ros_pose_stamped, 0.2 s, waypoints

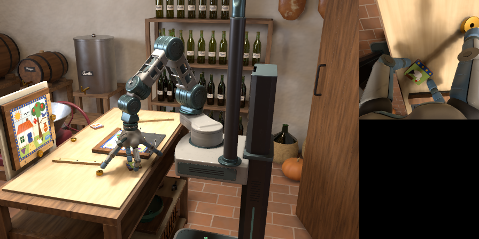R 344 159 851, 0 -1 -100, 64 -76 0, 63, tips 0 -40 157, 124 0 138, 0 42 157, -124 0 138. Base. Camera -165 1301 1510, 24 -90 -35, -97 -26 0
pose: {position: {x: 0.3439, y: 0.1587, z: 0.8506}, orientation: {x: 0.939, y: 0.343, z: -0.002, w: 0.002}}
gripper: {position: 0.0625}
thumb: {thumb_x: 0.0000, thumb_y: -0.0399, thumb_z: 0.1574}
index: {index_x: 0.1241, index_y: 0.0000, index_z: 0.1378}
middle: {middle_x: 0.0000, middle_y: 0.0416, middle_z: 0.1571}
ring: {ring_x: -0.1244, ring_y: 0.0000, ring_z: 0.1375}
base: {forward: 0.0000, left: 0.0000, turn_left: 0.000}

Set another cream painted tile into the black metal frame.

pose: {position: {x: 0.3441, y: 0.1589, z: 0.8480}, orientation: {x: 0.939, y: 0.343, z: 0.000, w: 0.002}}
gripper: {position: 0.0545}
thumb: {thumb_x: 0.0000, thumb_y: -0.0349, thumb_z: 0.1574}
index: {index_x: 0.1246, index_y: 0.0000, index_z: 0.1374}
middle: {middle_x: 0.0000, middle_y: 0.0376, middle_z: 0.1571}
ring: {ring_x: -0.1248, ring_y: 0.0000, ring_z: 0.1371}
